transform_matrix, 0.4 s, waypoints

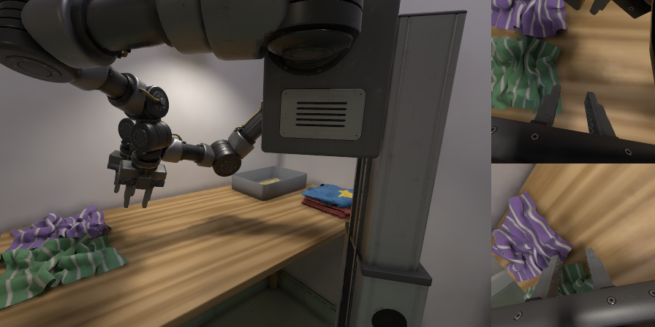R 618 -81 137, 31 -4 -95, -88 -38 -28, 37. L 509 8 139, 38 -11 -92, -71 -68 -21, 36. Base. Camera 67 556 391, 23 -95 -21, -97 -23 2
right matrix: 0.355 -0.881 0.314 0.618 -0.922 -0.385 -0.038 -0.081 0.154 -0.276 -0.949 0.137; gripper: 0.037
left matrix: 0.599 -0.706 0.379 0.509 -0.728 -0.677 -0.110 0.008 0.334 -0.210 -0.919 0.139; gripper: 0.036
base: 0.000 0.000 0.000

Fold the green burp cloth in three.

right matrix: 0.355 -0.881 0.314 0.618 -0.922 -0.385 -0.036 -0.083 0.153 -0.277 -0.949 0.136
left matrix: 0.599 -0.706 0.379 0.509 -0.728 -0.676 -0.109 0.007 0.333 -0.211 -0.919 0.139
base: 0.000 0.000 0.114
